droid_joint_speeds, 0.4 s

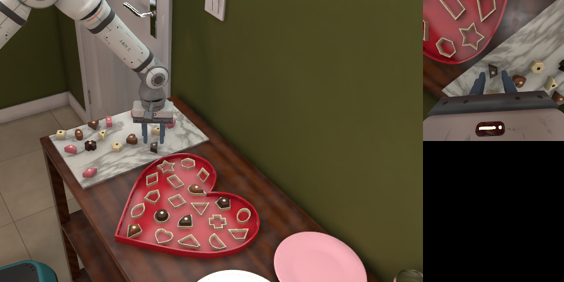R joints -3 42 101 0 37 115, 608 29 831, 1 0 -100, -93 37 -1, 37. Torso joints 482. Base. Camera 270 -938 1657, 38 68 -63, 90 -43 8

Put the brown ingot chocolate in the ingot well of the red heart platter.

[0.00, 0.07, 0.00, 0.00, -0.07, 0.00, 0.70, 0.000, 0.000, 0.000, 0.000]
